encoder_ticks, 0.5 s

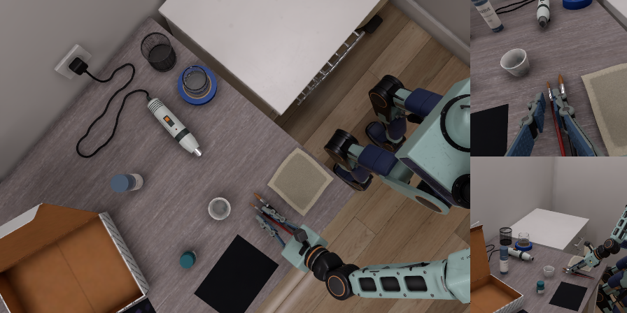R joints -104 49 -23 99 133 -41 124, 257 524 33, 72 5 -70, 6 -100 0, 16. Torso joints 249. Camera 408 487 1047, 2 -3 -100, -76 -65 1
864,2606,1787,3174,3558,1586,3460,16,249

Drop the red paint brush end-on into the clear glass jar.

864,2625,1788,3171,3553,1597,3474,16,249
